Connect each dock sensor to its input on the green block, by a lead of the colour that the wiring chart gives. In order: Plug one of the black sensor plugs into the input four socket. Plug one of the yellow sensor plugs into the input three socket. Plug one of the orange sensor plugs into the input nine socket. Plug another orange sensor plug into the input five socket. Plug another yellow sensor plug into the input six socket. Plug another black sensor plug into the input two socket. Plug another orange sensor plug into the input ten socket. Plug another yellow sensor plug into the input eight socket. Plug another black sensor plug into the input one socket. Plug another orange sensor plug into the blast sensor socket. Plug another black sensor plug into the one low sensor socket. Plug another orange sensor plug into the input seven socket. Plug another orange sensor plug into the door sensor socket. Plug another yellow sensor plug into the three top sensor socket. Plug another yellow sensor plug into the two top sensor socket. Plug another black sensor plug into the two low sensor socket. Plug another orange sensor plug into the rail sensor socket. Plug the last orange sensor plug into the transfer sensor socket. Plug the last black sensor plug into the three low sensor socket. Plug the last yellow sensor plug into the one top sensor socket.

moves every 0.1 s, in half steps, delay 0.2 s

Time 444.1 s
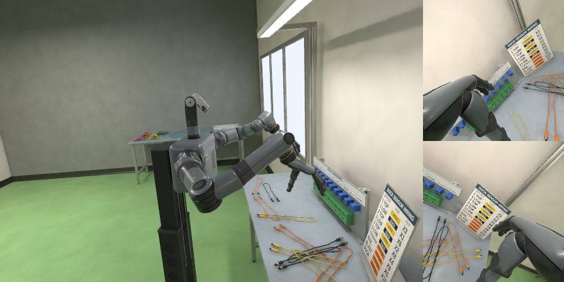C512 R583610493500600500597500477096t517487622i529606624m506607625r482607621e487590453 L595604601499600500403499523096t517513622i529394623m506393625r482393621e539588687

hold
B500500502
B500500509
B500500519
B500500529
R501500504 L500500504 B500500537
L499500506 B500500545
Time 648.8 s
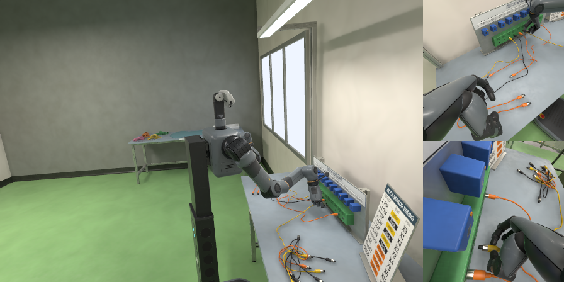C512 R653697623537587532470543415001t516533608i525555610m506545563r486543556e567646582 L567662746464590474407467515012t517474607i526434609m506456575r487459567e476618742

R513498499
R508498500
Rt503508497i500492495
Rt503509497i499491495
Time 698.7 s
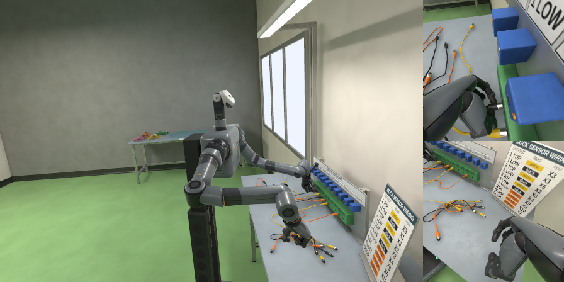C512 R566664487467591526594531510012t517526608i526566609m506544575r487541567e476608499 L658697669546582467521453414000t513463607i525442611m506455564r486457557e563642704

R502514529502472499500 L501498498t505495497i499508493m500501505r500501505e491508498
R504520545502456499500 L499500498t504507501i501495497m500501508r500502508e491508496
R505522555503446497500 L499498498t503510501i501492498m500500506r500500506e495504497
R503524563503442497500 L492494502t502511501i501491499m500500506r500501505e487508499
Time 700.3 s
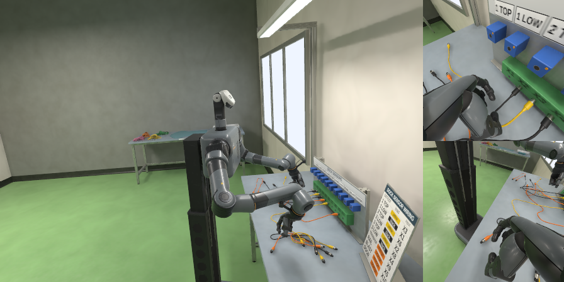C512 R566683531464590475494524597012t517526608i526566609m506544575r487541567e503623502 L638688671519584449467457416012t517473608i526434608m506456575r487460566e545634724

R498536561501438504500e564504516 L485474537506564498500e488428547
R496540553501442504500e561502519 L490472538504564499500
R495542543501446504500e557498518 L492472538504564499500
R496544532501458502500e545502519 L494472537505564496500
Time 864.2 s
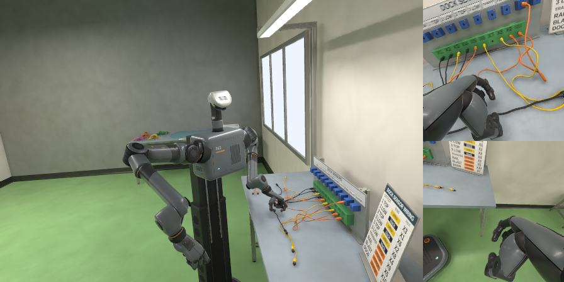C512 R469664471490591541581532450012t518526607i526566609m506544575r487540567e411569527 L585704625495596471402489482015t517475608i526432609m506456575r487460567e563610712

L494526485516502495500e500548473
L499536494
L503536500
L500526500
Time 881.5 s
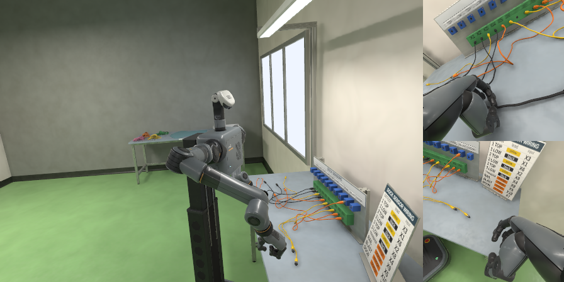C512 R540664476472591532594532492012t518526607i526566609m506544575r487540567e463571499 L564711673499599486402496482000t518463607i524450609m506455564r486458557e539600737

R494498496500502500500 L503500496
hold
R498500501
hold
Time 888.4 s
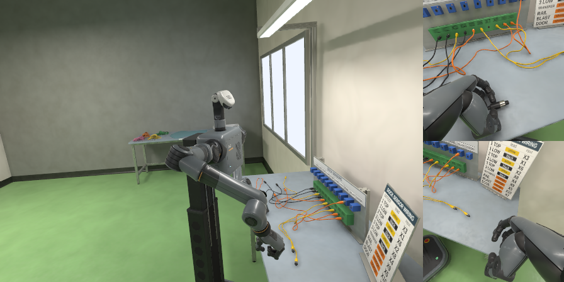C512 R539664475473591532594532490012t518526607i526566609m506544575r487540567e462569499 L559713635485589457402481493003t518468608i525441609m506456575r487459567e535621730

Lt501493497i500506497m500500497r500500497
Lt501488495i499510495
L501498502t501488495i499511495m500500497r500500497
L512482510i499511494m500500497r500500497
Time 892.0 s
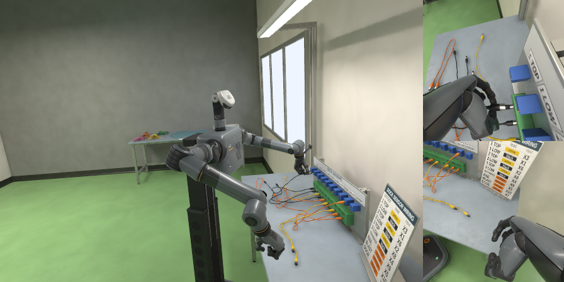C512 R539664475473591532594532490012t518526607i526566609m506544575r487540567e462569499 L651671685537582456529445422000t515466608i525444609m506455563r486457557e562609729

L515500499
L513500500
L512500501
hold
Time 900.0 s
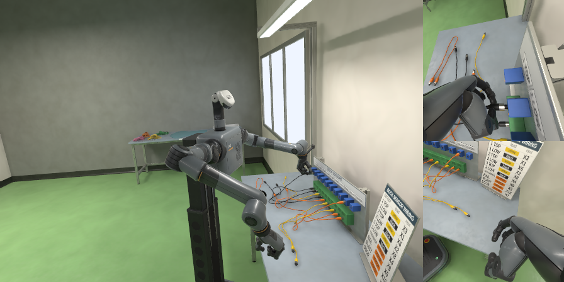C512 R538664475473591532594532490012t518526607i526566609m506544575r487540567e462569499 L656671685541581459534444424000t515465607i525444609m506455564r486457557e567610727

L520488490500500482500e490516498
L521488492500500487500e493522495
L521490492e499516494
Le504510494
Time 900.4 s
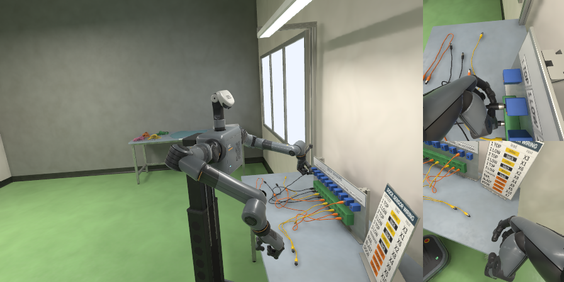C512 R538664475473591532594532490012t518526607i526566609m506544575r487540567e462569499 L657671684549577459530441425000t514464607i525443610m506455564r486457557e564612727

hold
hold
hold
hold
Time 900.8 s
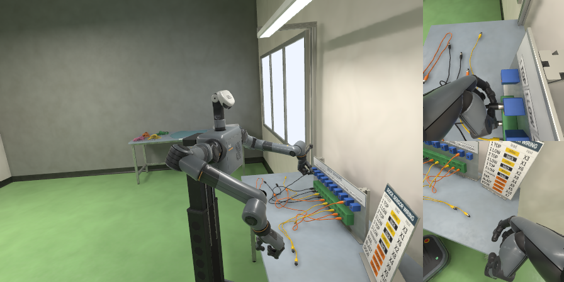C512 R539664475473591532594532490012t518526607i526566609m506544575r487540567e462569499 L658671684550577459529441425000t514463607i525442610m506455564r486457557e564615726

L504494496t507482489i499521485e496504500
L500498500t505493496i499510492m500501504r500501504e488514499
L500498500t504505500i501497498m500499507r500500507
L499496498499502498500t503510502i501492499m500501509r500502509
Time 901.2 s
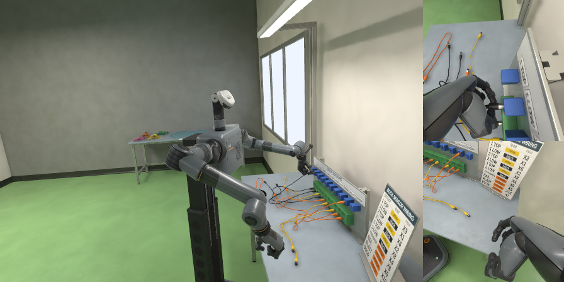C512 R538664475473591532594532490012t518526607i526566609m506544575r487540567e462569499 L658671684550576459529441425000t514463607i525442610m506455564r486458557e563615726

R503500501 L488490504t503511502i501491500m500501507r500501508e482512500
L473486509t501507501i501493500r500501506e468526498
L461474511502502499500t500502499i500498500r500500503e460526500
L454464506502506499500i500501500r500500499
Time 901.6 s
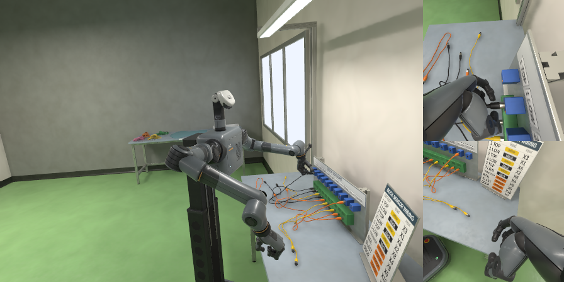C512 R539664475473591532594532490012t518526607i526566609m506544575r487540567e462569499 L657669684550576458527440425012t518473608i526434609m506457574r487460567e561618726

L445468503504518500500
L437482503508534503500
L428498512512546501500
L420510523513552498500
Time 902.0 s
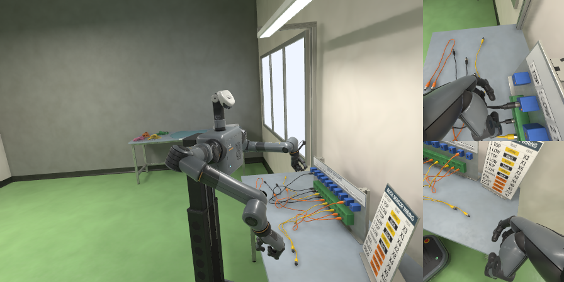C512 R539664475473591532594532490012t518526607i526566609m506544575r487540567e462570499 L646663686546577455519442421012t517474607i526434609m506457575r487460567e551620728

R498498501 L417520535513556498500
L419526543512558496500
R497500499 L421532547512558494500e384482492
L424534550512558494500e382508470
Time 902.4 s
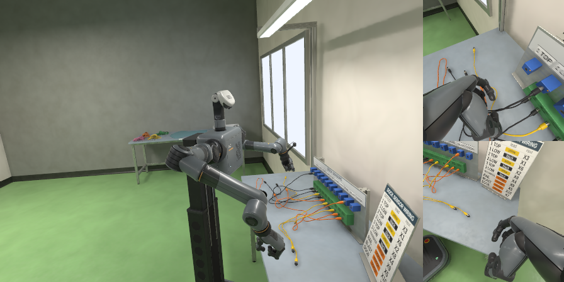C512 R539664475473591532594532490012t518526607i526566609m506544575r487540567e462569499 L628666691527581448485450415012t517474607i526434609m506457575r487460567e532614733

L425536551512558492500e384518453
L426540553511558490500e394516446
L426540553510558488500e411510444
L427540555508560489500e426508446
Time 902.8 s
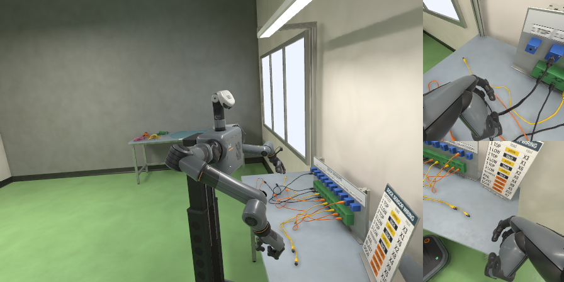C512 R539664475473591532594532490012t518526607i526566609m506544575r487540567e462569499 L610673702508584447447459426012t517474607i526434609m506457575r487460567e506613728

L427544555506560490500e442508451
L429546554505558488500e458512456
L430546553504558487500e471520461
L433550549502558486500e488532463
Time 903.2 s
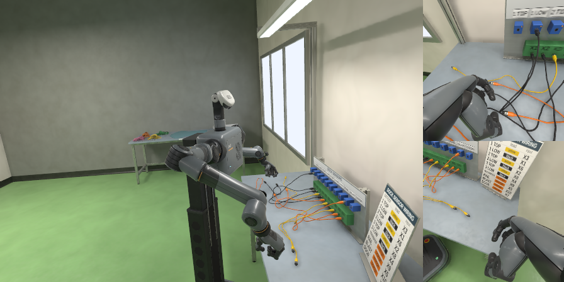C512 R538664475473591532594532490012t518526607i526566609m506544575r487540567e462569499 L593682714493587451417467455012t517474607i526434609m506457575r487460567e490615716

L444554540500554487500e505544470
L454558532501550488500e520548477
L470558524501538493500e529554477
L480554514500526496500e530552476
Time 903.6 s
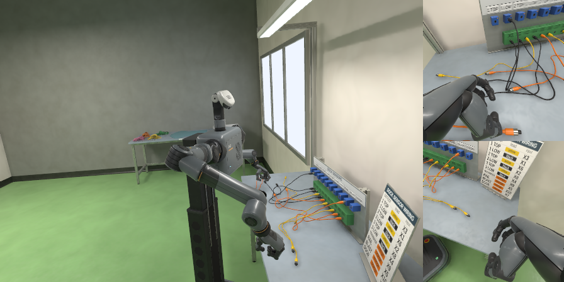C512 R538664475473591532594532490012t518526607i526566609m506544575r487540567e462569499 L579693724483588457403477492012t517474607i526434609m506457575r487460567e486622708

L489534505499514498500e520532486
Le507510496
hold
hold
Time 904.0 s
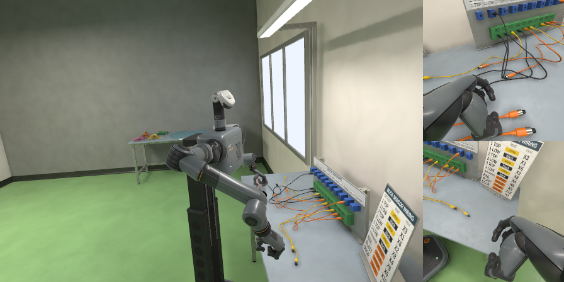C512 R539664475473591532594532490012t518526607i526566609m506544575r487540567e462569499 L575703727479589459402481508012t517474607i526434609m506457575r487460567e491632703

L487516479503504501500
L477530460503508501500
L477536460500508500500
L485538470
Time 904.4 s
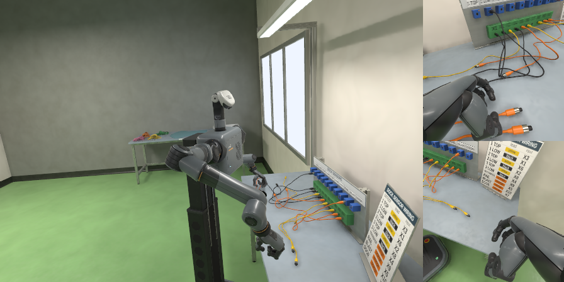C512 R539664475473591532594532490012t518526607i526566609m506544575r487540567e462569499 L573705724478589460403480510012t517474607i526434609m506457575r487460567e491632702

L492534484500502500500
L498526496500502500500
L500514500
hold
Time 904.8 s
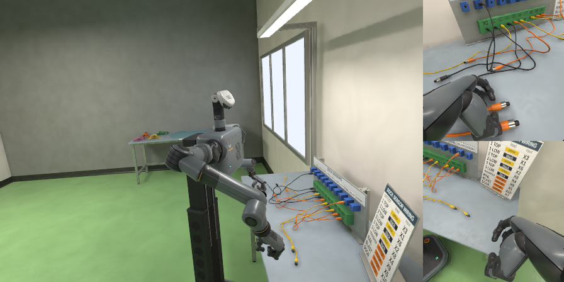C512 R538664475473591532594532490012t518526607i526566609m506544575r487540567e462569499 L570712719477589461403480513012t517474607i526434609m506457575r487460567e489633698

hold
Lt500499501i500498502
L498504501t500495500i500503501
L496500500t500495500
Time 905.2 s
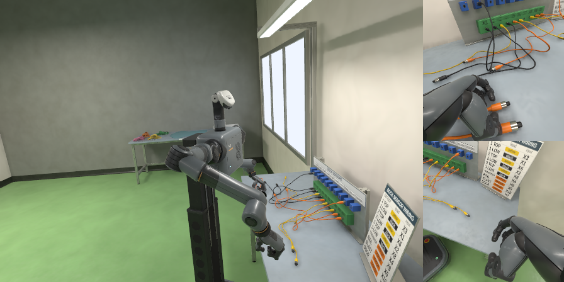C512 R538664475473591532594532490012t518526607i526566609m506544575r487540567e462569499 L571713719477589461403481514012t517474607i526435608m506457575r487460567e490634699

Lt500496500i500504501
Lt500498500i500504500
L498502501t500498500i500505500
Li500505500
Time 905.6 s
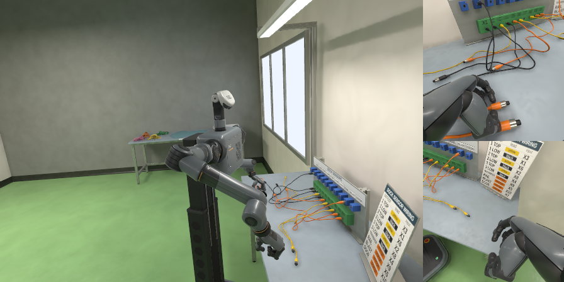C512 R539664475473591532594532490012t518526607i526566609m506544575r487540567e462569499 L570712719476589461403480514005t517469608i525439609m506457575r487460567e490633698

Lt499500500i500500501
Lt500497498i500502498m500500499r500500499
Lt501492496i499506496m500500497r500500497
Lt502489495i499510494
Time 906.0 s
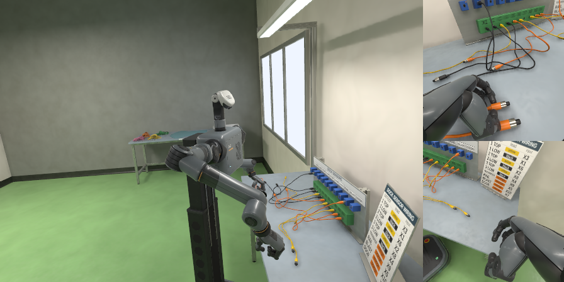C512 R539664475473591532594532490012t518526607i526566609m506544575r487540567e462569499 L570712719476589461403480514003t517469608i525442609m506457575r487460567e490633699

L500488500t502489496i499511495m500500497r500500497
L501462502t502491497i499509496m500500497r500500497
L503436505496490504500t502495498i500506497m500500497r500500497
L506418508488472508500t502496499i500504498m500500497r500500497
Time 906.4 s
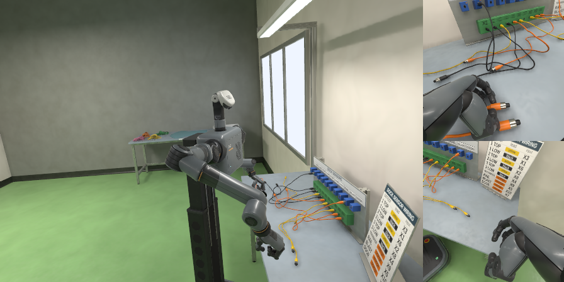C512 R539664475473591532594532490012t518526607i526566609m506544575r487540567e462569499 L570711719476589461403480513000t517467607i525443608m506457571r487460563e489633699

L511416512483456511500t502495498i500505497m500500497r500500497
L513424518479446513500m500500497
L517432521477440512500t501494497i499506496m500500497r500499498
L519436524477438512500t501492497i499507496r500499498
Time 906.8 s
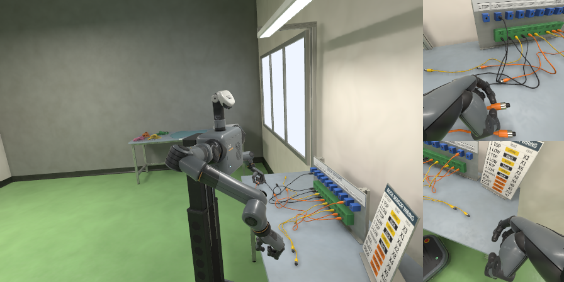C512 R539664475473591532594532490012t518526607i526566609m506544575r487540567e462569499 L572693720482584449404474492000t517467607i525444609m506456567r487460559e485629699

L521438528477440512500t502491496i499508495m500499498
L523438529478440509500t502490496i499509495r500499499
L528438533481438507500t503489495i499510494m500499499
L532436537484436504500r500499499
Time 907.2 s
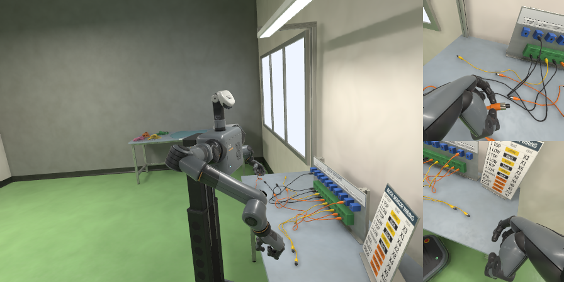C512 R539664475473591532594532490012t518526607i526566609m506544575r487540567e462569499 L577679725503573432419462455000t516467607i525444608m506456564r487459557e483627697

L536432540486436498500t503488495i499512494
L540430545486436494500e509518487
L540430549488436490500
L538428553490438485500
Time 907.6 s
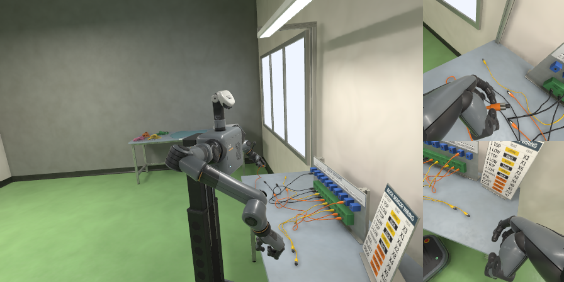C512 R539664475473591532594532490012t518526607i526566609m506544575r487540567e462569499 L586664734536565433448454428000t515466607i525444609m506455564r486457556e482628695

L534428554494438483500
L530428554495436482500
L523432554499436480500
L515440553503436483500
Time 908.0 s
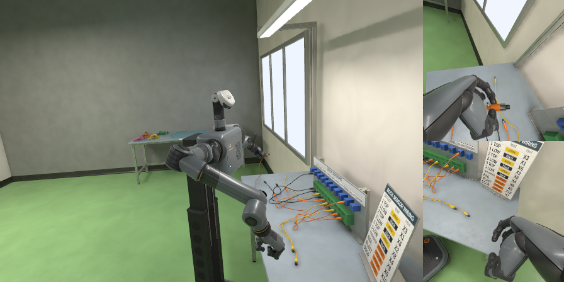C512 R539664475473591532594532490012t518526607i526566609m506544575r487540567e462569499 L595648746570556455481453414000t515466607i525444609m506455564r486457556e485633693

L507448546506438490500
L499456538511440495500
L495460530514442497500
L490460521517442498500
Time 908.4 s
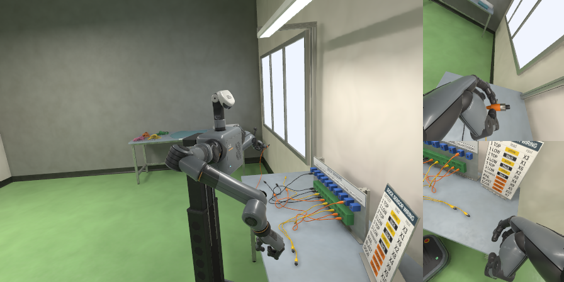C512 R539664475473591532594532490012t518526607i526566609m506544575r487540567e462569499 L598635758587548494518457412000t515466607i525444609m506455564r486457556e494641691

L484454513521444498500t505488494i499511492
L479444504525444496500e550524502
L476434492529446495500e547518505
L470426481531446491500e548516507
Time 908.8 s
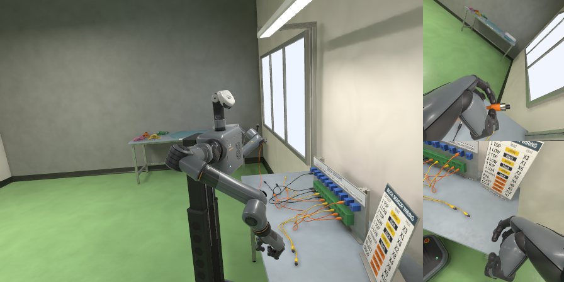C512 R539664475473591532594532490012t518526607i526566609m506544575r487540567e462569499 L595625764582543537553468421000t515466607i525444609m506455564r486457556e505648689

L467418470536446486500e548512511
L464410460538448483500e548508516
L464404451539454480500e547504521
L464400446543458478500e553506516
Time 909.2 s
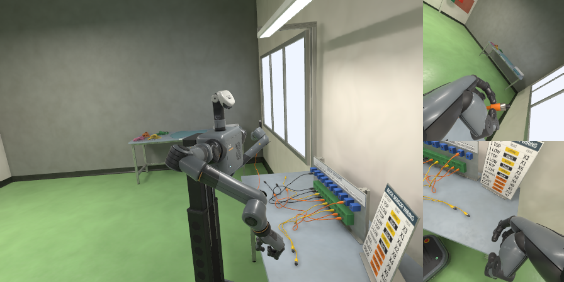C512 R539664475473591532594532490012t518526607i526566609m506544575r487540567e462569499 L587607760562522575578479442000t516466607i525444609m506455564r486457556e515652690

L466392450546466479500e571514493
L472384458546474481500e580514486
L483386471545484486500e571504502
L493394486539492494500e548488532
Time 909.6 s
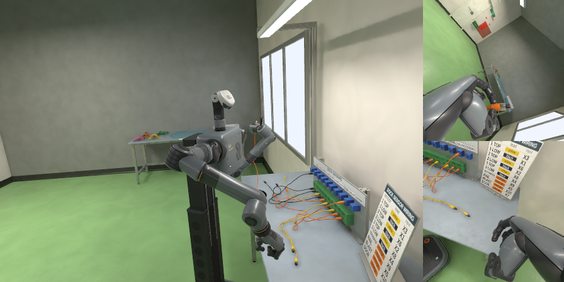C512 R538664475473591532594532490012t518526607i526566609m506544575r487540567e462569499 L578582750539487591589481459000t516466607i525444609m506455564r486457556e527653692

L497406499530500498500e529478548
L500422504522504500500e519478546
L501434502521506501500
L504438498520506499500t504490495i499510494
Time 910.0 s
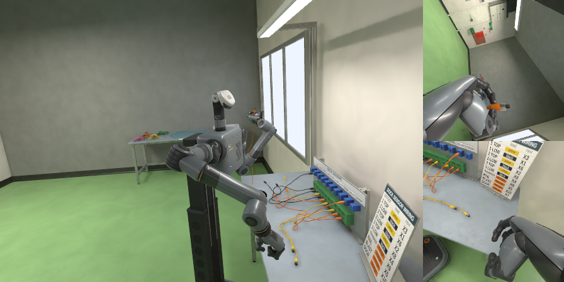C512 R539664475473591532594532490012t518526607i526566609m506544575r487540567e462569499 L577559747534462586590487458000t516466607i525444609m506455564r486457556e539652697

L504440498517508498500t504491496i499509495
L501440497517508498500t504495498i500505497m500500499e513476534
L498438496517508498500t504494498i499506497e509474536
L496438497517510498500i499505497e513476529
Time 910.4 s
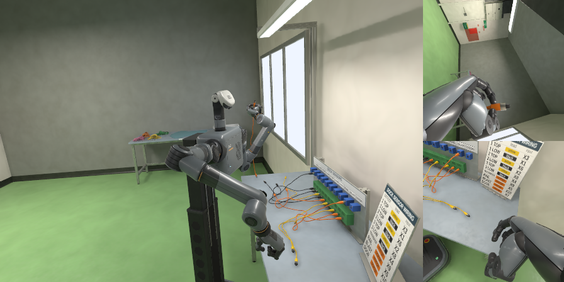C512 R539664475473591532594532490012t518526607i526566609m506544575r487540567e462569499 L577546747538450578587492452000t516467607i525444609m506455564r486457556e544647704

L497440495516510496500e514476527
L497442490518510495500t502492497i499507496e514476527
L497454490514508497500m500500501e510482520
L497478495t502491496i499508495
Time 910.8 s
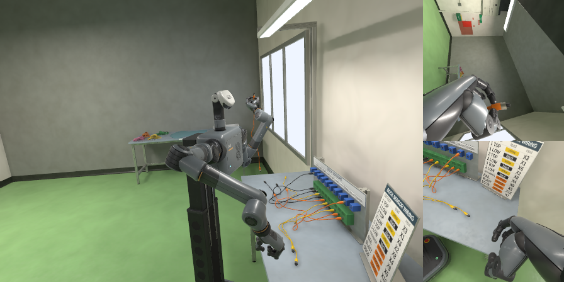C512 R539664475473591532594532490012t518526607i526566609m506544575r487540567e462569499 L577532745542440568584496445001t517467608i525444609m506455563r486457556e547642712

Lt502493497i499507496
Lt502494498i499506497
hold
hold
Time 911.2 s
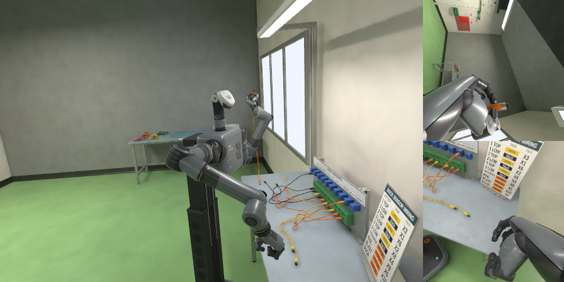C512 R539664475473591532594532490012t518526607i526566609m506544575r487540567e462569499 L577527744544437564582498443001t517467608i525444609m506455564r486457556e548639714

hold
hold
hold
hold
